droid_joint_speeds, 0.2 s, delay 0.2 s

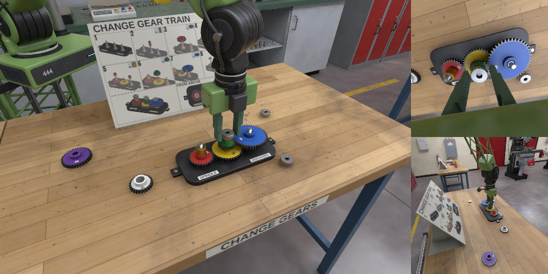R joints 7 47 100 0 32 -150, 877 -100 918, 0 0 -100, 60 80 0, 40. Torso joints 707. Base. Camera 1048 -540 1279, -37 70 -61, 89 45 -2

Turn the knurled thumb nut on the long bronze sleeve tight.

[0.00, 0.00, 0.00, 0.00, 0.01, -0.09, 0.61, 0.000, 0.000, 0.000, 0.00]
